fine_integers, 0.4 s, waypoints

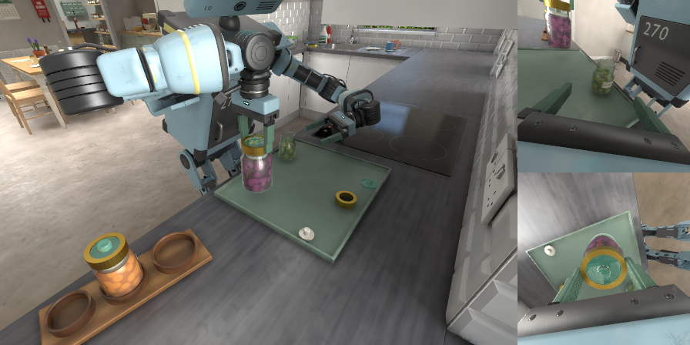R 384 -241 1091, -1 1 -100, -99 11 1, 74. L 392 81 988, -58 -77 -27, -80 60 1, 110. Base. Camera 742 -659 1381, -53 63 -57, 78 63 -2
38444,-24124,109099,-20916,23395,186,7386,39162,8146,98828,8528,-16883,6412,11000,0,0,0

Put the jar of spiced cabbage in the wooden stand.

41236,-35459,113349,-19355,24716,103,6411,39166,8162,98835,8528,-16884,6411,11000,0,2,1
